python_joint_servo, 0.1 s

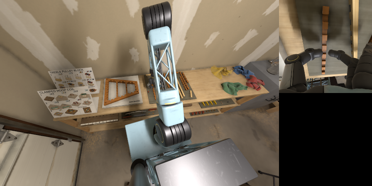R joints 0 45 -15 121 20 15 69, 579 -151 51, -2 -10 -100, -16 -98 10, 15, tips 0 -20 158, 30 123 158, 0 18 160, -30 125 157. Torso joints 652. Base. Head -16 57. Camera 7 184 929, 52 -15 -84, -27 -96 0
arm.servo_j([0.007, 0.788, -0.266, 2.115, 0.341, 0.268, 1.210])
arm.gripper.move(0.015)
arm.move_thumb(0.000, -0.020, 0.158)
arm.move_index(0.030, 0.123, 0.158)
arm.move_middle(0.000, 0.018, 0.160)
arm.move_ring(-0.030, 0.125, 0.157)
torso.move(0.652)
base.move(0.000, 0.000, 0.000)
head.move(-0.278, 1.001)

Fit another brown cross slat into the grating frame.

arm.servo_j([0.010, 0.796, -0.261, 2.112, 0.343, 0.263, 1.209])
arm.move_index(0.030, 0.125, 0.157)
arm.move_middle(0.000, 0.018, 0.161)
